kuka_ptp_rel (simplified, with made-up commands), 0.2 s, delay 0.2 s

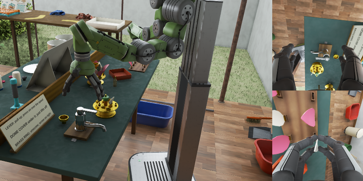R joints 73 -19 72 37 119 126 -100, 117 -557 95, -33 11 -94, -89 31 34, 0, tips 19 -6 146, 18 6 146, -18 7 146, -18 -6 146. L joints 30 8 69 41 105 165 -121, 500 435 294, 0 0 -100, 96 -28 0, 126, tips 18 74 147, 18 -74 147, -18 -74 147, -18 74 147. Torso joints 817. Base. Camera 422 1431 796, -12 -89 -43, -99 11 6

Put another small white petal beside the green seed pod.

R: PTP_REL {A1 -6.07, A2 -1.98, A3 4.31, A4 -0.41, A5 -2.48, A6 5.72, A7 0.50}
L: PTP_REL {A1 -0.02, A2 -0.08, A3 0.11, A4 -0.01, A5 -0.04, A6 0.03, A7 -0.01}
